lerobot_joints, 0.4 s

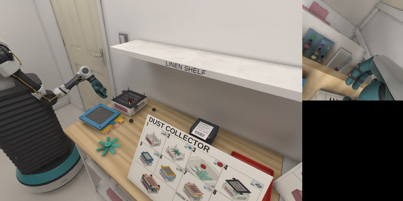R joints 22 4 98 -27 -95 -101, 481 -404 60, 21 -92 -33, 20 37 -91, 19, tips 15 30 124, 24 64 125, 6 64 125, -10 40 66, -21 39 59. Torso joints 291. Base. Camera 67 -1345 647, 57 61 -55, 72 -69 -1
{"j1.pos": 21.9, "j2.pos": 4.4, "j3.pos": 97.6, "j4.pos": -26.9, "j5.pos": -94.7, "j6.pos": -100.7, "grip.pos": 20, "thumb_x.pos": 14.9, "thumb_y.pos": 29.9, "thumb_z.pos": 123.9, "index_x.pos": 23.9, "index_y.pos": 64.2, "index_z.pos": 125.4, "middle_x.pos": 6.1, "middle_y.pos": 64.2, "middle_z.pos": 125.2, "ring_x.pos": -9.6, "ring_y.pos": 40.1, "ring_z.pos": 65.8, "little_x.pos": -21.4, "little_y.pos": 39.2, "little_z.pos": 59.4, "t1.pos": 290.7, "forward.pos": 0.0, "left.pos": 0.0, "turn_left.pos": 0.0}

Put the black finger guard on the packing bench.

{"j1.pos": 33.1, "j2.pos": 2.1, "j3.pos": 68.9, "j4.pos": -46.6, "j5.pos": -78.8, "j6.pos": -111.1, "grip.pos": 12, "thumb_x.pos": 15.2, "thumb_y.pos": 37.6, "thumb_z.pos": 122.8, "index_x.pos": 22.7, "index_y.pos": 59.3, "index_z.pos": 124.2, "middle_x.pos": 6.1, "middle_y.pos": 59.8, "middle_z.pos": 124.0, "ring_x.pos": -9.6, "ring_y.pos": 40.1, "ring_z.pos": 64.7, "little_x.pos": -21.2, "little_y.pos": 38.5, "little_z.pos": 58.6, "t1.pos": 290.7, "forward.pos": 0.1, "left.pos": 0.0, "turn_left.pos": 0.0}
